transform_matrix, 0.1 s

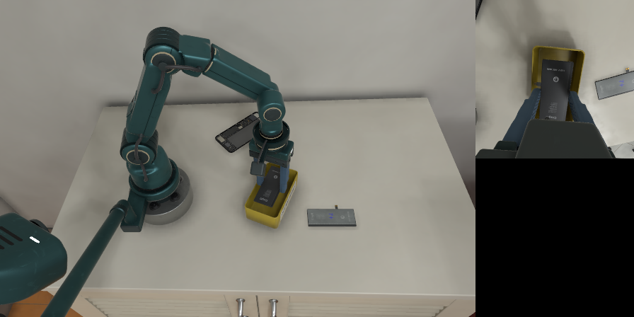R 267 -6 72, 0 0 -100, 92 -38 0, 44. Camera 267 -475 732, -9 63 -77, 100 5 -8
matrix: 0.384 0.923 -0.002 0.267 0.923 -0.384 0.004 -0.006 0.003 -0.003 -1.000 0.072; gripper: 0.044

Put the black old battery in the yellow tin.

matrix: 0.385 0.923 -0.002 0.267 0.923 -0.385 0.004 -0.006 0.003 -0.004 -1.000 0.067; gripper: 0.038
